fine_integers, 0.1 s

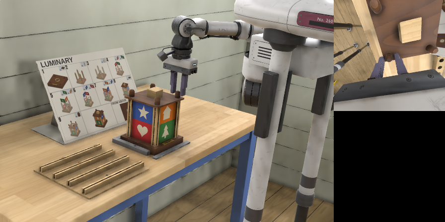R 565 11 1037, 1 0 -100, 99 12 1, 30. Base. Camera -470 1175 1509, 64 -69 -33, -71 -70 7
56473,1146,103736,20717,23475,67,2963,0,0,0

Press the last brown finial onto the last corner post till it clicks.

56242,1114,105794,20761,23521,-10,5963,12,-20,-1
